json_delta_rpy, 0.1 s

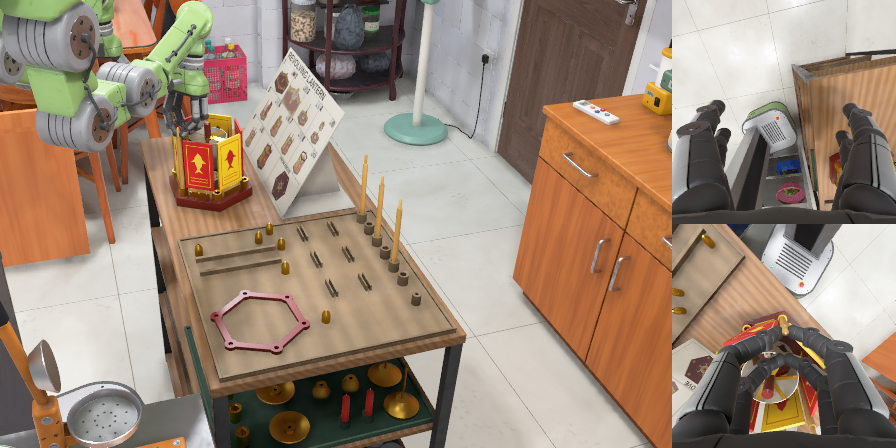R 421 100 193, -20 -7 -98, -51 86 4, 2, tips 18 -7 147, 18 11 147, -18 6 146, -18 -6 146. L 373 468 169, 0 0 -100, 89 -46 0, 126, tips 18 74 147, 18 -74 147, -18 -74 147, -18 74 147. Base. Camera -231 -1422 1028, 49 67 -56, 82 -56 4

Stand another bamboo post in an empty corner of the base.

{"right": {"position": {"x": -0.5, "y": 0.5, "z": -0.1}, "grip": 0.03, "middle": {"middle_x": 0.0, "middle_y": 1.0, "middle_z": 0.1}}}
